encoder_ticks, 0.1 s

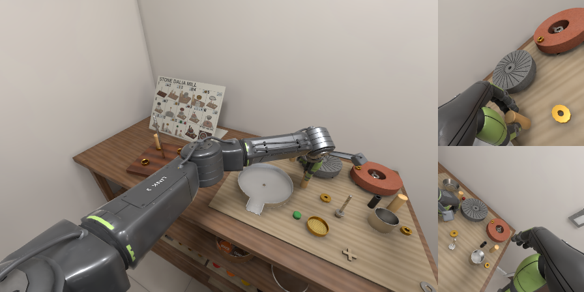R joints 107 54 -71 94 81 -91 33, 523 -280 325, 0 0 -100, 99 10 0, 96, tips 15 -12 123, 21 106 124, 4 106 125, -13 107 122, -28 104 102. L joints 82 3 -81 57 49 -69 54, 653 -28 74, 0 0 -100, -100 6 0, 15, tips 15 -31 124, 24 -61 125, 5 -62 125, -10 -42 56, -22 -42 51. Torso joints 364. Base. Head 28 36. Camera 102 39 529, 72 38 -58, 47 -89 0
3260,2665,1245,3120,2970,1007,2422,96,15,-12,123,21,106,124,4,106,125,-13,107,122,-28,104,102,2983,2085,1124,2699,2611,1260,2665,15,15,-31,124,24,-61,125,5,-62,125,-10,-42,56,-22,-42,51,364,0,0,2048,2364,2453

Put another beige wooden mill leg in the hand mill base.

3260,2665,1245,3120,2970,1007,2423,96,15,-12,123,21,106,124,4,106,125,-13,107,122,-28,104,102,3002,2111,1139,2741,2624,1228,2661,1,16,-48,119,22,-52,122,5,-53,121,-10,-43,56,-22,-42,51,364,0,0,2048,2363,2453
